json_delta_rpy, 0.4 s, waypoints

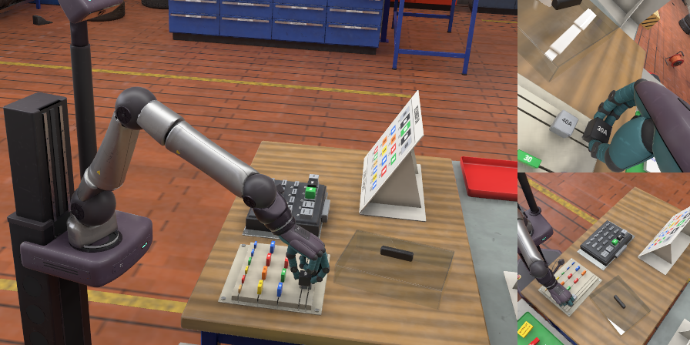R 664 -39 70, 0 0 -100, 98 22 0, 22, tips 15 28 124, 24 65 125, 6 65 125, -10 40 60, -21 40 54. Base. Camera 1057 -1339 935, -34 85 -41, 92 38 3

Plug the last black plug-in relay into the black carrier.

{"arm": {"position": {"x": -31.2, "y": 96.9, "z": 30.5}, "rotation": {"roll": 0.1, "pitch": 0.2, "yaw": -0.1}, "grip": 0.08, "thumb": {"thumb_x": 2.9, "thumb_y": 28.2, "thumb_z": -10.7}, "index": {"index_x": -2.0, "index_y": -14.9, "index_z": -5.0}, "middle": {"middle_x": -0.7, "middle_y": -14.8, "middle_z": -6.1}, "ring": {"ring_x": -0.5, "ring_y": 1.4, "ring_z": -3.2}, "little": {"little_x": -0.1, "little_y": 1.4, "little_z": -2.6}}, "base": {"forward": -0.7, "left": -0.1, "turn_left": 0.0}}
